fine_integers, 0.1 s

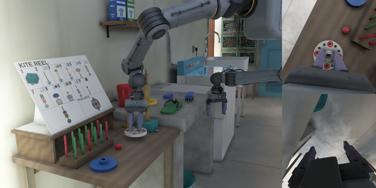R 388 51 704, 0 0 -100, 0 -100 0, 94. L 173 614 762, -30 16 -94, 47 88 1, 30. Base. Camera -897 925 1147, 93 -30 -21, -31 -95 -3
38794,5100,70380,31410,0,4,9400,17296,61360,76180,-6706,-27212,-1260,2970,0,0,0

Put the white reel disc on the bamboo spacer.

38858,5137,70395,31409,0,11,9400,19250,61645,80780,-5202,-27525,-885,0,-19,3,3
